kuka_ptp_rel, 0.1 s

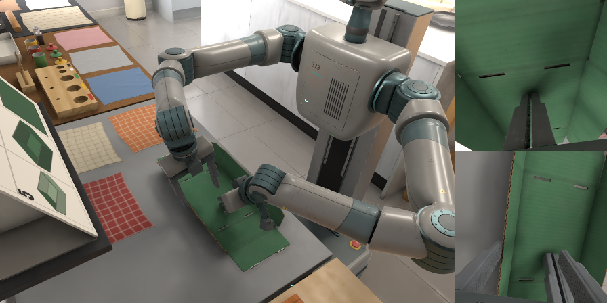R joints 90 10 -84 74 102 -100 -20, 612 12 851, -24 2 -97, -97 6 24, 90. L joints 84 42 -90 111 101 -55 -30, 552 51 799, -3 -59 -81, 100 -5 0, 4. Torso joints 550. Base. Camera 981 570 1549, -49 -60 -64, -79 61 4

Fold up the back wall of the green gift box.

R: PTP_REL {A1 -0.03, A2 0.49, A3 0.18, A4 1.52, A5 0.18, A6 0.06, A7 1.06}
R: GRIP(89.7)
L: GRIP(7.2)
